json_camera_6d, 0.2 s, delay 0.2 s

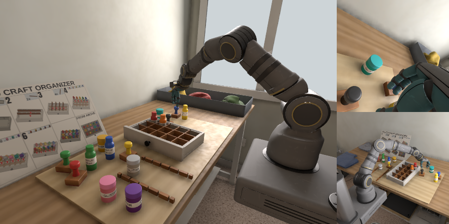R 39 -45 1029, -5 94 34, -31 -34 89, 36, tips 13 15 105, 18 63 105, 3 64 105. Base. Camera 421, 4 -95 -32
{"arm": {"position": [0.039, -0.045, 1.029], "rotation": [-0.949, 0.065, -0.309, -0.312, -0.339, 0.888], "gripper": 0.036, "thumb": [0.013, 0.015, 0.105], "index": [0.018, 0.063, 0.105], "middle": [0.003, 0.064, 0.105]}, "base": [0.000, 0.000, 0.000]}

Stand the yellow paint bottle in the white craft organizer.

{"arm": {"position": [0.093, -0.070, 1.116], "rotation": [-0.949, 0.063, -0.309, -0.313, -0.323, 0.893], "gripper": 0.035, "thumb": [0.013, 0.015, 0.105], "index": [0.018, 0.063, 0.105], "middle": [0.003, 0.064, 0.105]}, "base": [0.000, 0.000, 0.000]}
